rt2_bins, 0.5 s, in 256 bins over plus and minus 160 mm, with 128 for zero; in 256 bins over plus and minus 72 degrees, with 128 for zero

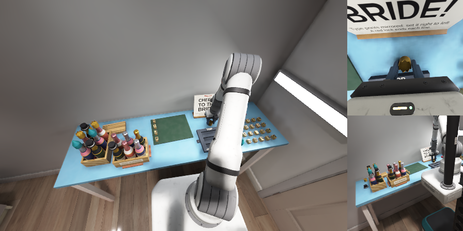R 540 -216 24, 0 0 -100, 0 -100 0, 35. Base. Head -8 49. Camera 1 139 765, 65 -9 -75, -14 -99 0

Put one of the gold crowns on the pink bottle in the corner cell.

0 128 130 144 128 128 128 181 128 128 128 128 128
